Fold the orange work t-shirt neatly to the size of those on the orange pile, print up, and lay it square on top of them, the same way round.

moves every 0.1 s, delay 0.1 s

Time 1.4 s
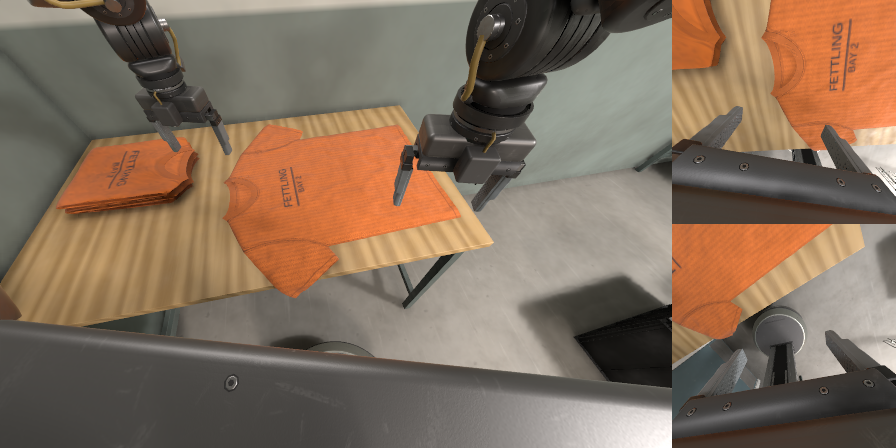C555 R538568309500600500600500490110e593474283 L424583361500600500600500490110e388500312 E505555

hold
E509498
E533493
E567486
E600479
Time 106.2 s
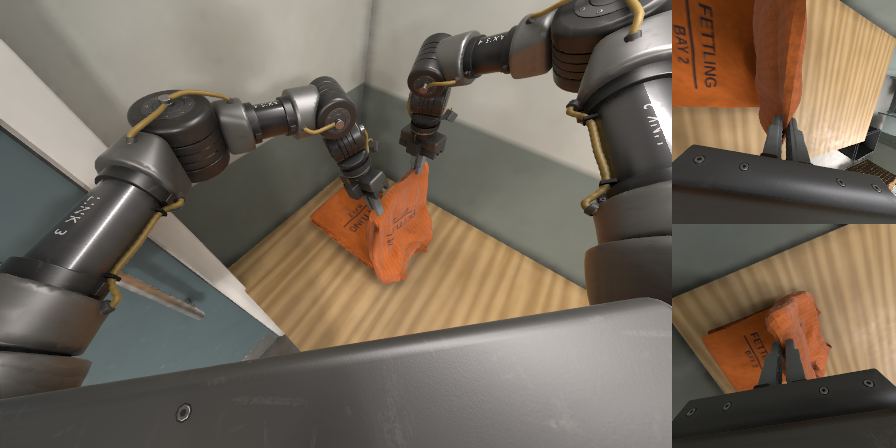C556 R558623383512599498565490425007e580525338 L526623345543588481558457431007e445551324 E492556

R485516513504500502500 L484517512502500505500
R485517513504500502500 L484517513502500505500
R485518512504499502500 L485518512503501504500
R486517512504499502500 L486518512503501504500
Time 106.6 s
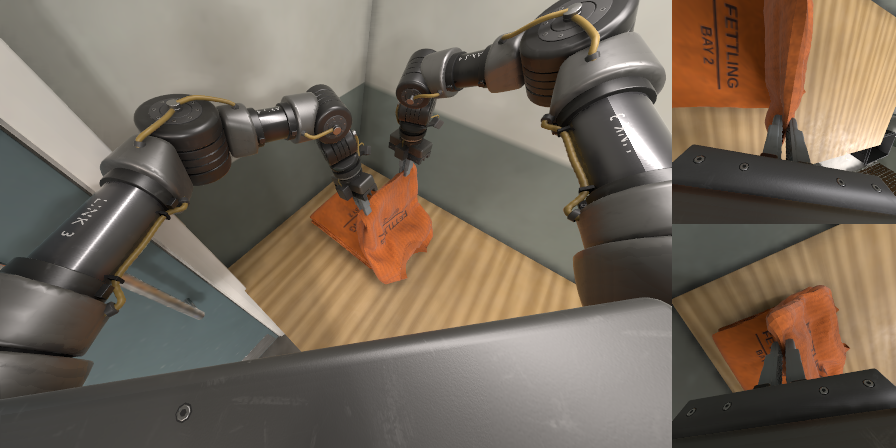C556 R553630387510599502565495424007e576530339 L520629349538591483560462430007e445552324 E492556

R488515510503500502500 L487516511502500504500
R489513509503500502500 L489513509502500503500
R491511507 L491511507502500503500
R493508505502500501500 L493509505
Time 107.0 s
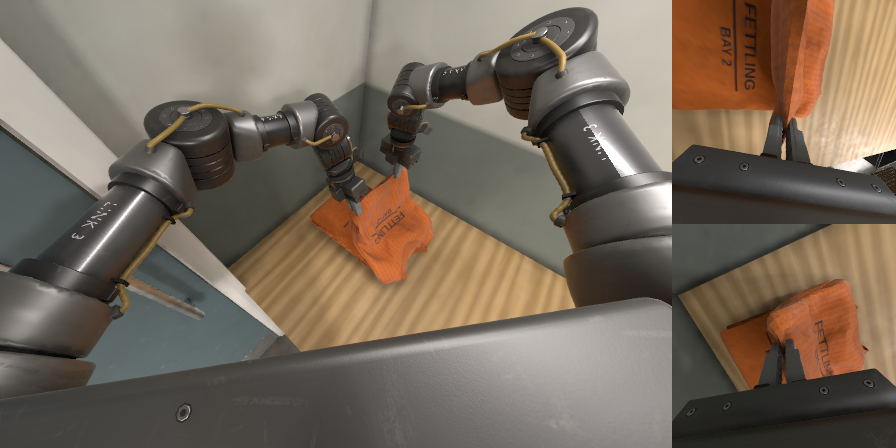C556 R548636392508600506565500424007e572536341 L515636354533593486561467428007e447554324 E492556

R495506504502500501500 L495506504501500502500
L497503502
hold
hold
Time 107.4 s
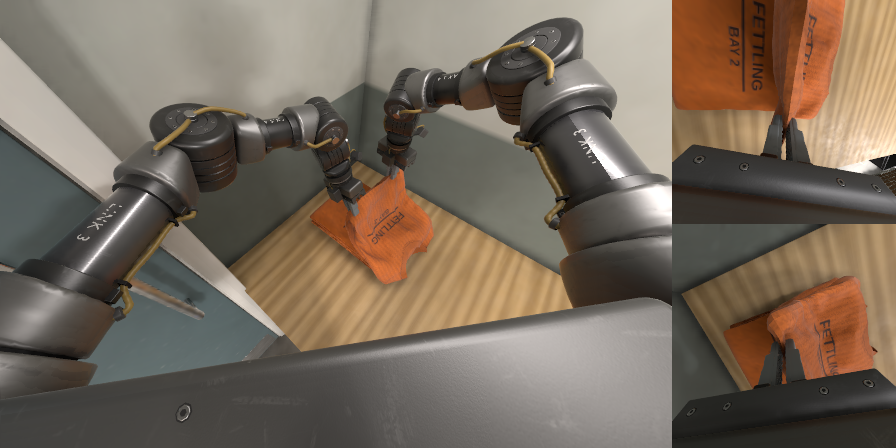C556 R546638393507599508565502424007e570538341 L513638355531594487562469428007e448555324 E492556

L500500500
R500500500
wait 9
R500499500
Re500500500 Le498497501
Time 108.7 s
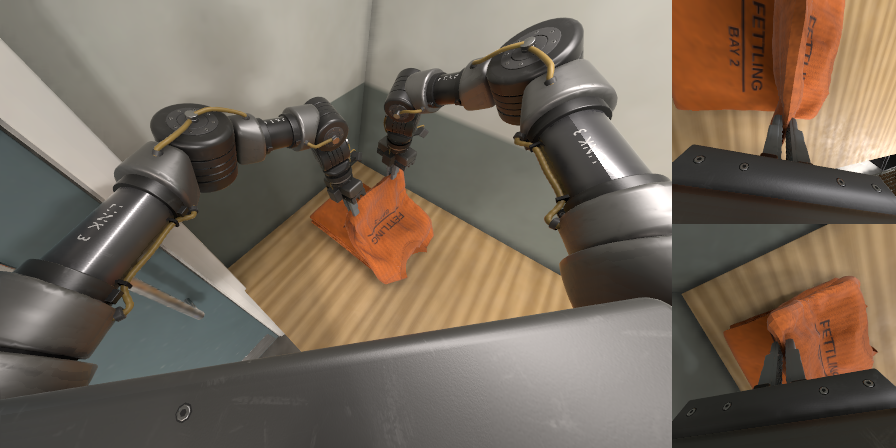C556 R546638393507599508565502424007e570538341 L513638355531594487562469428007e448555324 E492556

hold
Re501502499 Le497501500
Re502503499 L499498500e497504501
R500499499e502505498 Le496506501
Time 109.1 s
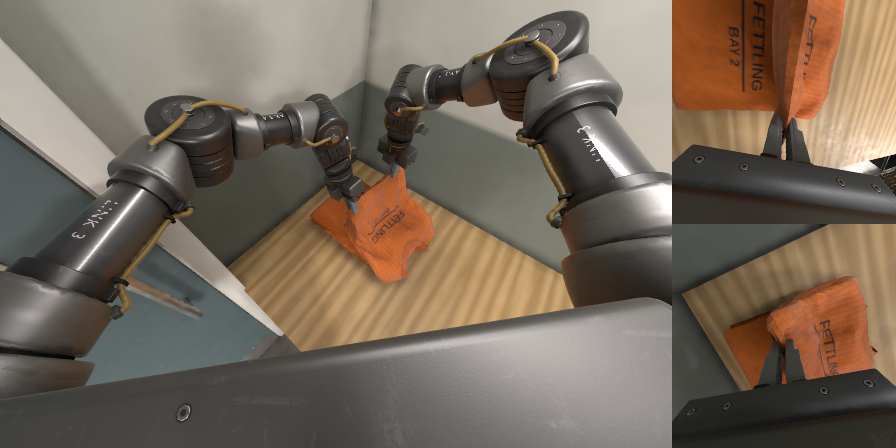C556 R546636393507599508565502424007e570536341 L513636355531594487562469428007e447552324 E492556

Re502504498 L500498500e497505501
Re502506498 Le498507500
Re502506498 Le498506500
Re501507497 Le498507500
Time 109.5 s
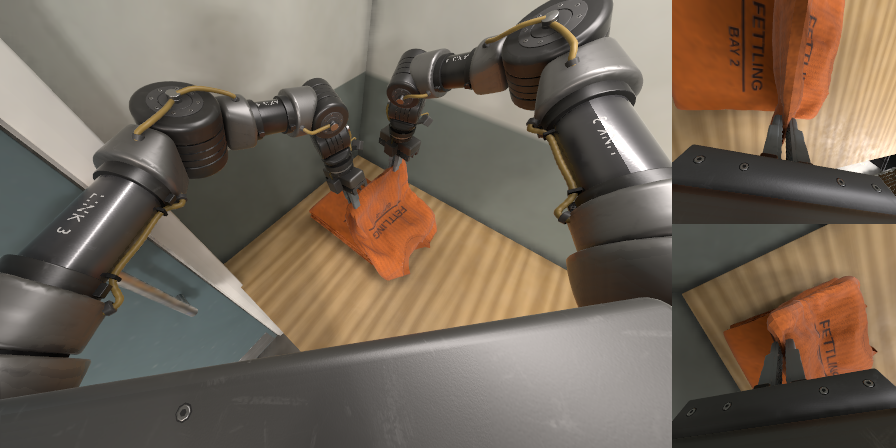C556 R546628393507599508565502424007e572531340 L513629355531594487562469428007e446548324 E492556

Re501507497 Le498507500
Re501507497 Le498507499
Re500507497 Le499507499
Re500508496 Le499507499
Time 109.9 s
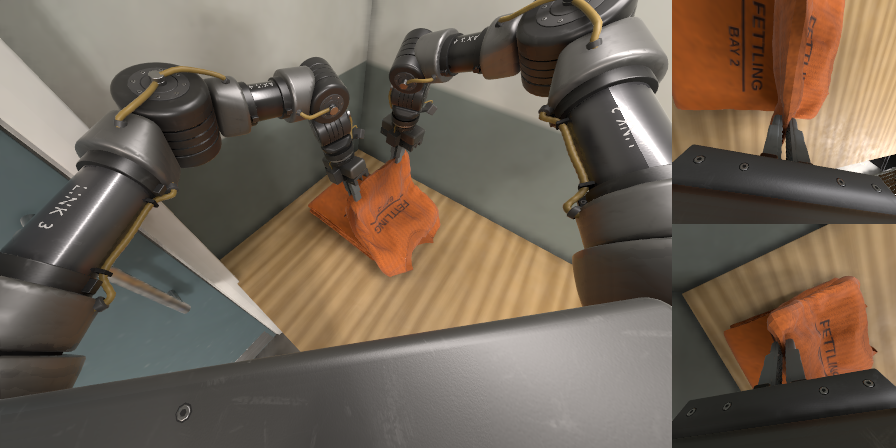C556 R546620393507599508565502424007e572525339 L513620355531594487562469428007e445542324 E492556

Re500509496 Le499507499
Re499509496 Le500508498
R500500500e499508496 Le500507498
Re499507497 L500500500e500506498
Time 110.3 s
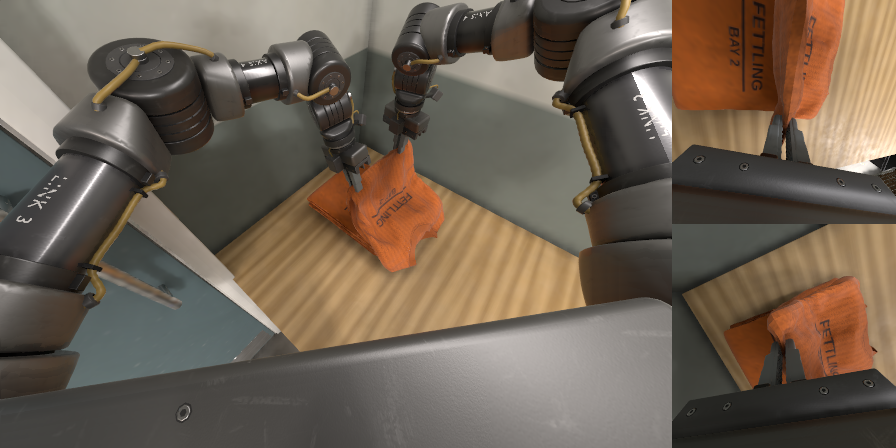C556 R546610393507599508565502424007e572520337 L513611355531594487562469428007e445536323 E492556

Re499506497 Le501505499
Re499505498 Le501506498
Re499505498 Le500504499
R500501500
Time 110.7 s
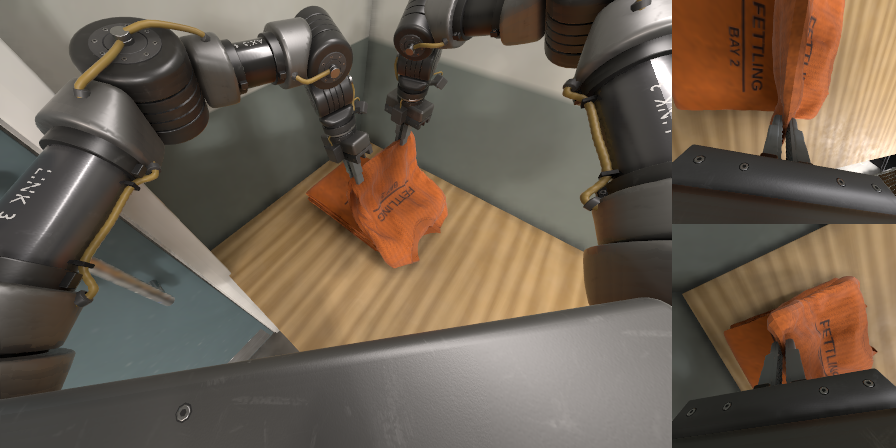C556 R546604393507599508565502424007e572516336 L513604355531594487562469428007e445532323 E492556

hold
hold
hold
hold
hold
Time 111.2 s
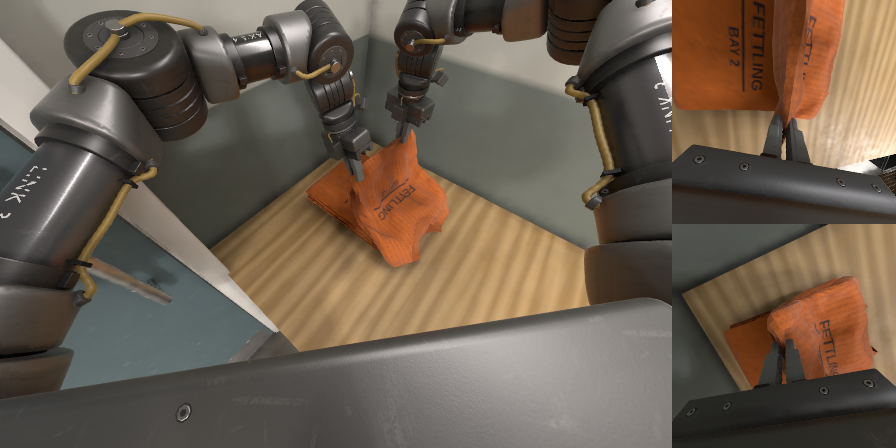C556 R546603393507599508565502424007e572515336 L513603355531594487562469428007e446531323 E492556

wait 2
R498501501 L498502501
R497503502501500500500 L497504502501500501500
R496505504 L495505503
R494506505501500501500 L495506504501500501500
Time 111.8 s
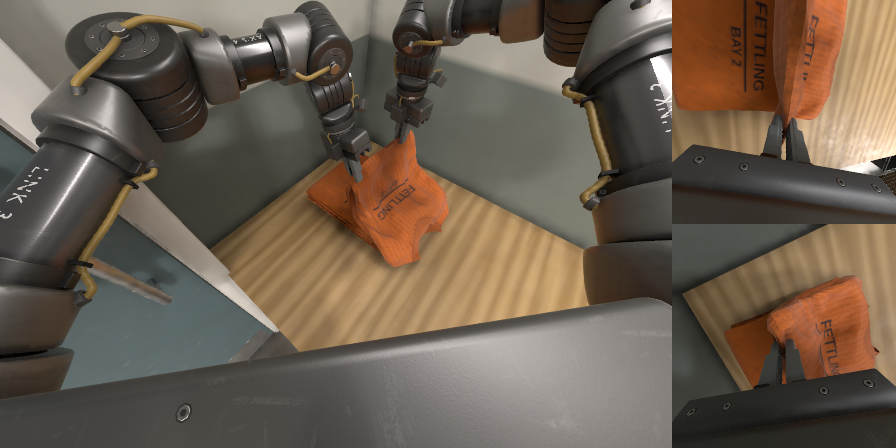C556 R546604394507599509565502424007e571516336 L513604356531594488562470427007e445531323 E492556

R493507505502500501500 L493508506502500502500
R492509506502500501500 L492509507502500503500
R491510508502500501500 L491510507502500503500
R490512509503500501500 L490512508502500503500
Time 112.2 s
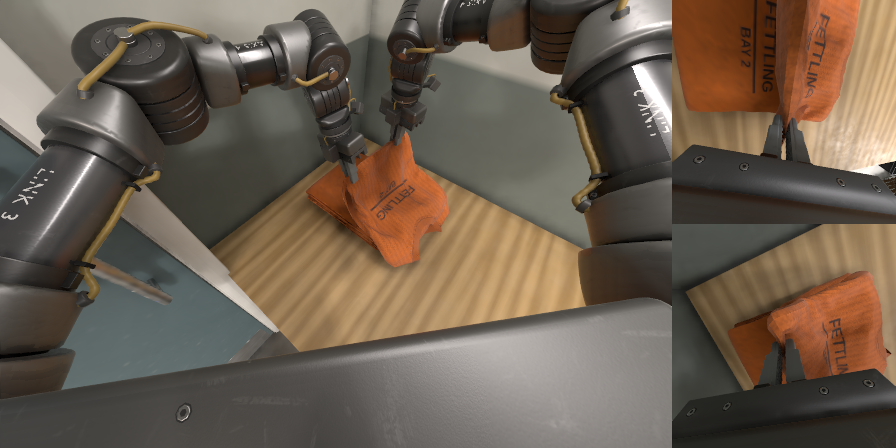C556 R542607397505599511565505424007e568519337 L509608359528596490563474427007e446533323 E492556

R489513509503500501500 L489513509502500503500
R489512509503500501500 L488512510502500503500
R489511509503500501500 L489512509503500503500
R488511509503500501500 L489512509503500503500
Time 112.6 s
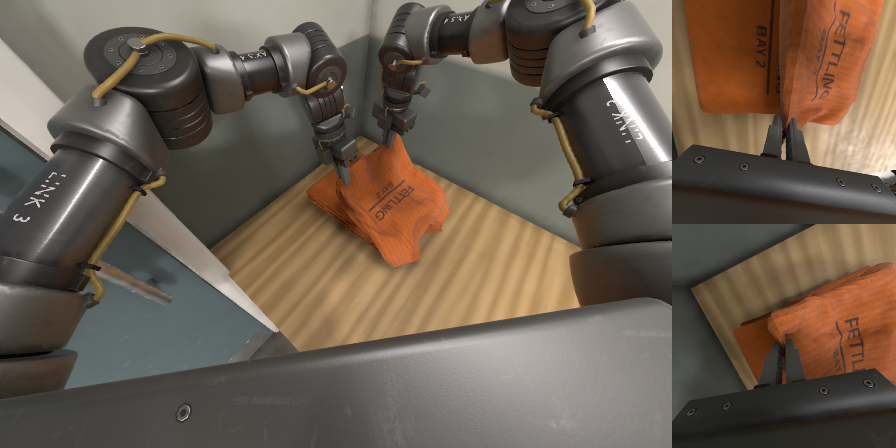C556 R538612400504599514565508425007e566523338 L505612362524597492564478426007e446535323 E492556

R488511509503500501500 L489512509502500503500
R489512510503500501500 L489511509502500503500
R489512510503500501500 L489512509503500503500
R489512509503500501500 L488511510503500503500
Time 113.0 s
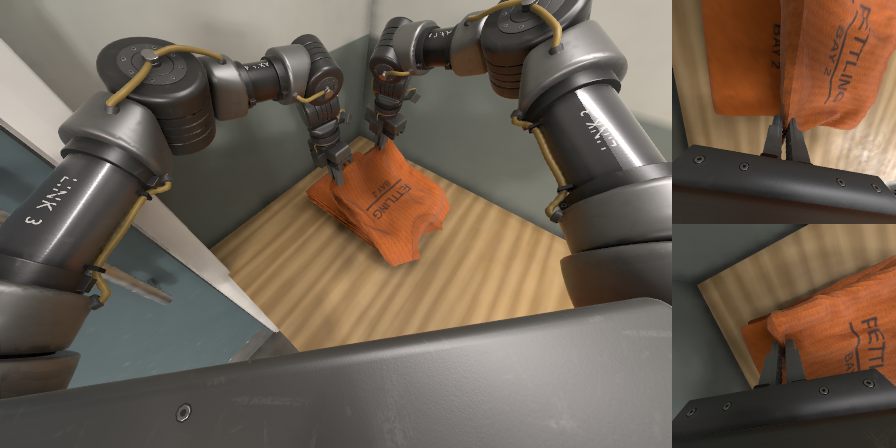C556 R534617404503598518565512425007e561527340 L501617366520598495564483425007e447537323 E492556

R489511509503500502500 L487511510502500503500
R488511509503500502500 L488511509502500503500
R489511510503500501500 L489512509502500504500
R489511510503500501500 L489512509503500504500
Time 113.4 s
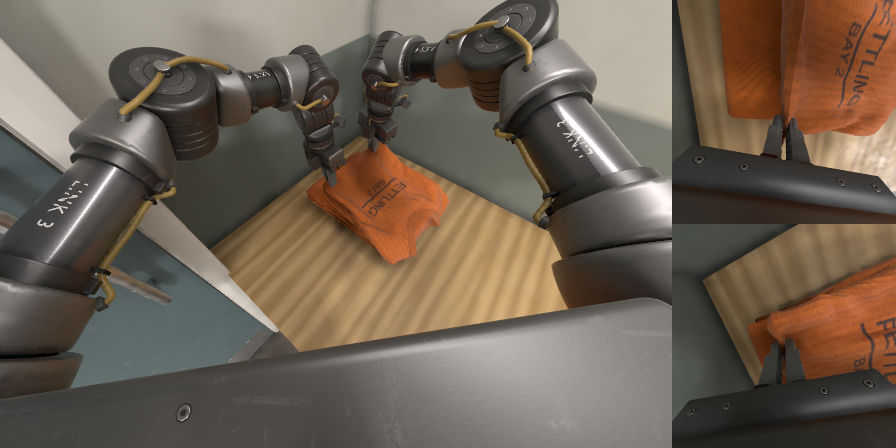C556 R529622408501598522565516425007e557532341 L496622370516599498565488425007e447539324 E492556

R489511509503500501500 L489511509503500503500
R489511510503501501500 L488510510503500502500
R488511510503501501500 L488511510503500502500
R488511510504500501500 L488511510503500503500
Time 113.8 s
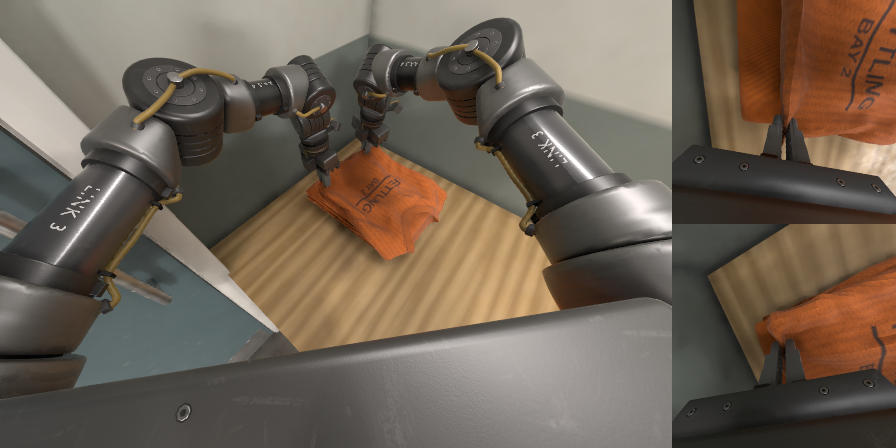C556 R524627412500597525564519426007e552538341 L491627374513599502565493424007e448542324 E492556

R488511510504500501500 L488511510
R489510510504500501500 L489510509502500502500
R490510509 L490510509503500502500
R490509508503501500500 L490508508503500502500
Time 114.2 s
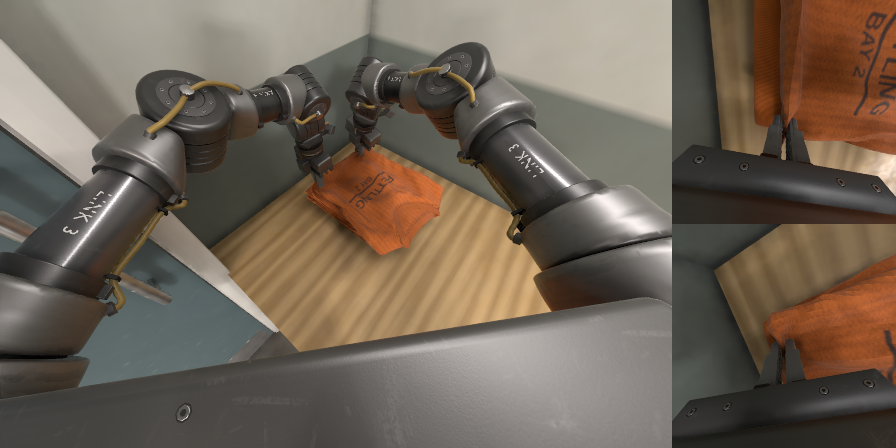C556 R519631416499596530564523427007e546544341 L486632378510599505565497424007e449545324 E492556

R491507507503501500500 L491507507502500502500
R493505506 L493506506502500502500
R495504505502500501500 L496504504
R497504504 L496503503501500501500
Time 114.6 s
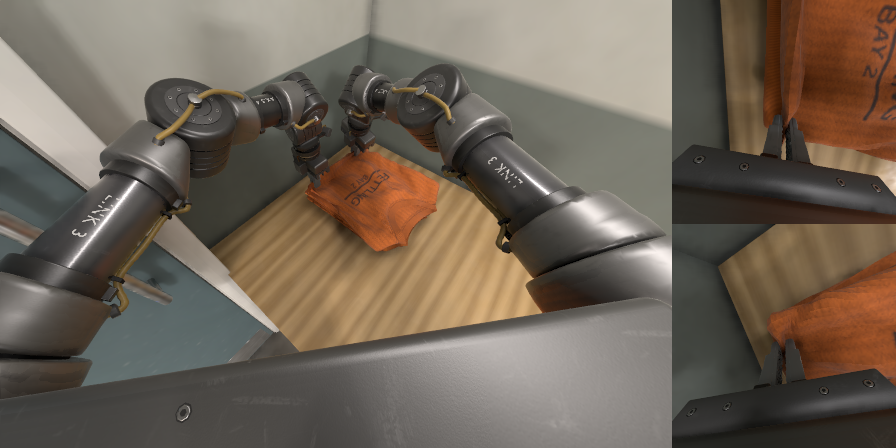C556 R516634419499595532563525427007e540550340 L483635381507599508565501424007e449548324 E492556

hold
hold
hold
hold
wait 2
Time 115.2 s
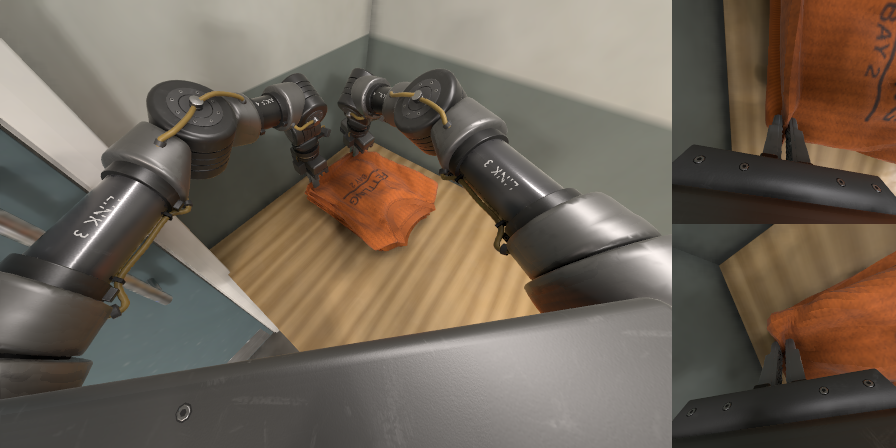C556 R516635419499594533563526427007e539552339 L483635382507599508565502424007e449548324 E492556

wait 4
R499499500499500500524 L500498501500500500524
R499497501 L500497501
R499496501500500500500 L499496500501500501500
R499496501501500500500 L498496501
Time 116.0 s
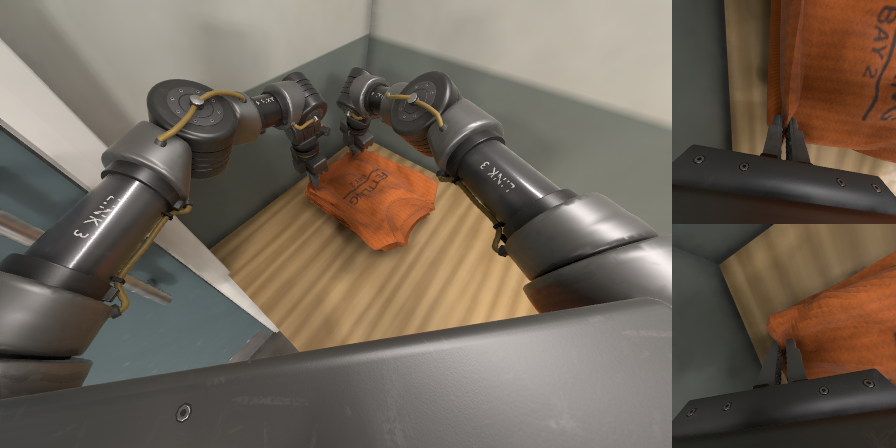C556 R516634420499595532563525427015e538552339 L483634382507599508565501424007e450548324 E492556

R496497503502500501500 L496497503503500503500
R493499505503500502500 L494498506505500505500
R491500507504501503500 L492499507506500506500
R491500508504501503500 L491499508506500506500
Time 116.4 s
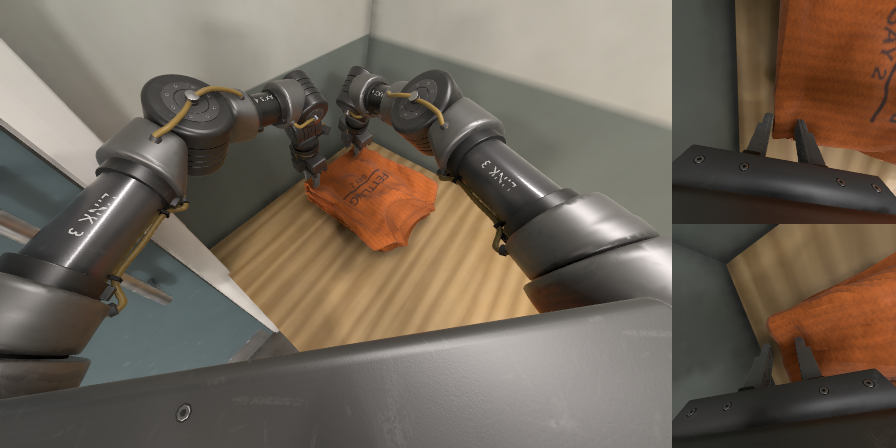C556 R514633421497594535562529427031e538552339 L481633384502599513565509425031e449547324 E492556

R491499508504500503500 L491500507506500506500
R491499507504500503500 L491499507506500506500
R492498506504500502500 L492498506505500505500
R494497505503500501500 L494496505504500504500
